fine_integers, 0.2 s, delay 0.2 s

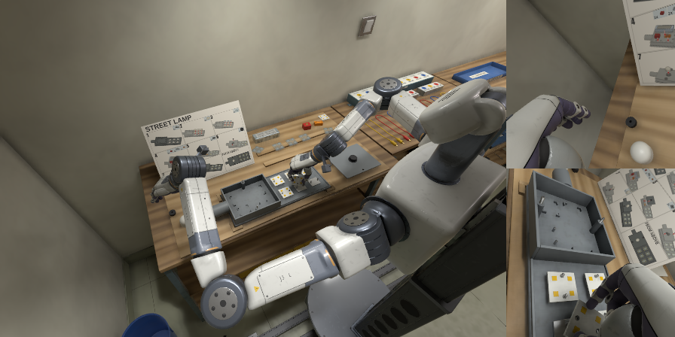R 429 58 77, -1 0 -100, 75 67 -1, 18, tips 15 25 124, 15 71 125, 7 45 62, -10 43 56, -22 42 51. L 543 512 202, 0 0 -100, -83 -55 0, 96, tips 15 12 123, 21 -106 124, 4 -106 125, -13 -107 122, -28 -104 102. Base. Camera -17 581 854, 57 -39 -72, -59 -80 -4
42869,5771,7715,-12827,-28602,90,1754,1539,2518,12440,1506,7054,12513,659,4491,6235,-974,4255,5584,-2191,4189,5097,54262,51210,20169,-27646,14867,-46,9600,1504,1196,12309,2111,-10564,12424,397,-10617,12530,-1256,-10691,12154,-2815,-10435,10223,0,0,0

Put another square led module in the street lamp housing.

42453,5542,8161,-19206,-24684,-78,206,1694,4321,11940,1701,5305,12017,660,4494,6226,-982,4273,5554,-2142,4148,5133,54295,51229,20173,-27648,14868,-46,9600,1502,1196,12309,2112,-10564,12424,397,-10617,12530,-1257,-10692,12153,-2816,-10435,10223,2,13,0
